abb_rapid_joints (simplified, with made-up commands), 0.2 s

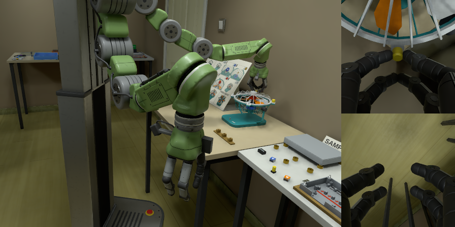R joints 50 -3 46 74 110 160 -10, 352 -519 154, 0 0 -100, 34 94 0, 35, tips 19 -26 146, 18 25 147, -18 25 147, -18 -25 146. L joints 15 45 8 46 128 105 113, 670 442 152, 11 37 -92, -95 30 1, 11, tips 19 12 146, 18 -15 146, -18 -6 146, -18 6 146. Torso joints 760. Base. Camera 373 -1008 516, -11 93 -36, 99 14 5
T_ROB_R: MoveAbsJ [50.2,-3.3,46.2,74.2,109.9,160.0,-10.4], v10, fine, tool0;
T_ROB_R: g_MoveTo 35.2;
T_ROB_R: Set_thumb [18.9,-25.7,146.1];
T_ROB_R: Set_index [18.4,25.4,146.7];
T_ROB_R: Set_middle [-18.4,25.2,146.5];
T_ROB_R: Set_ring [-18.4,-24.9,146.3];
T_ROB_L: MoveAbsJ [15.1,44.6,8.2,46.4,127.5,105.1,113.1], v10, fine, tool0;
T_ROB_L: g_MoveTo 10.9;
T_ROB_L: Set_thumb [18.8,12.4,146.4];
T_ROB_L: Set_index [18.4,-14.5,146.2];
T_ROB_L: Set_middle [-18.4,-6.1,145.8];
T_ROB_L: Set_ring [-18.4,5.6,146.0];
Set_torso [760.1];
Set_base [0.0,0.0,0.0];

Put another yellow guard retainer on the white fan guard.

T_ROB_R: g_MoveTo 35.1;
T_ROB_R: Set_thumb [18.9,-25.9,146.1];
T_ROB_R: Set_index [18.4,25.8,146.8];
T_ROB_R: Set_middle [-18.4,25.5,146.6];
T_ROB_R: Set_ring [-18.4,-25.2,146.4];
T_ROB_L: g_MoveTo 0.0;
T_ROB_L: Set_thumb [18.8,6.8,144.1];
T_ROB_L: Set_index [18.4,-6.0,143.0];
T_ROB_L: Set_middle [-18.4,1.4,142.5];
T_ROB_L: Set_ring [-18.4,-2.0,142.6];
Set_base [0.0,-0.2,0.0];
